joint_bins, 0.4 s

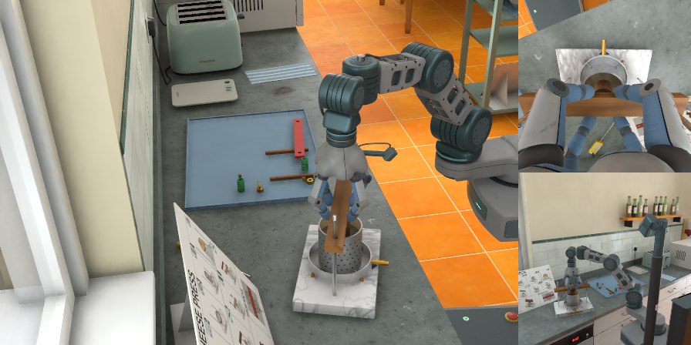R joints -9 -32 32 56 -15 92 22, 550 342 1095, 1 0 -100, 82 57 1, 50, tips 0 -35 156, 34 0 156, 0 34 156, -34 0 156. Torso joints 595. Base. Camera 663 1515 1927, 4 -85 -53, -100 -1 -6

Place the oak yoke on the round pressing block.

137 116 132 124 127 128 132 56 128 128 128 128 128 128 128 127 128 128 128 128 128 128 128 128
